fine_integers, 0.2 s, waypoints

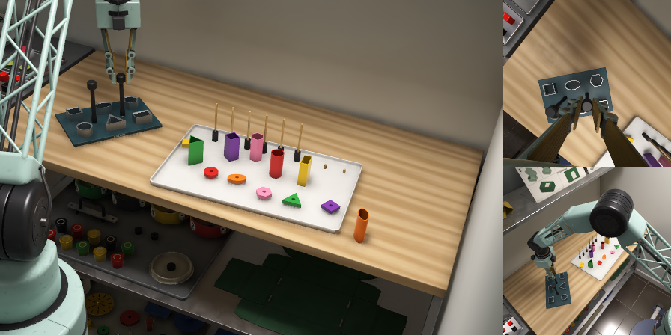R 860 290 1001, 0 0 -100, 56 -83 0, 26. Base. Camera -691 -732 1987, 76 29 -57, 40 -91 7
86048,28970,100135,30023,9229,5,2582,0,0,0

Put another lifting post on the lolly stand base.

85908,28956,99935,31180,3800,3,17,-3,14,3
